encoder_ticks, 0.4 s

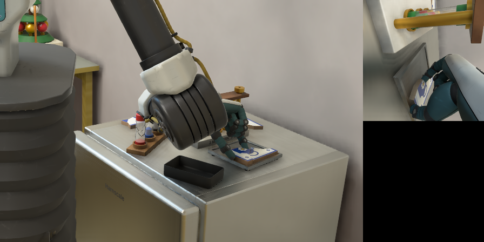R joints -23 29 106 -27 -84 44, 228 -508 756, -44 -48 -76, 75 -67 -1, 31, tips 15 15 124, 15 76 125, 6 45 62, -10 43 56, -22 42 51. Torso joints 338. Base. Camera -928 -201 1251, 93 -14 -34, -13 -99 5
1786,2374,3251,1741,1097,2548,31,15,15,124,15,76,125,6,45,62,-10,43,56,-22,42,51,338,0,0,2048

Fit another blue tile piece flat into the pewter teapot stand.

1788,2371,3246,1738,1101,2549,15,15,27,122,16,64,123,6,45,62,-11,43,56,-22,42,51,338,0,0,2048
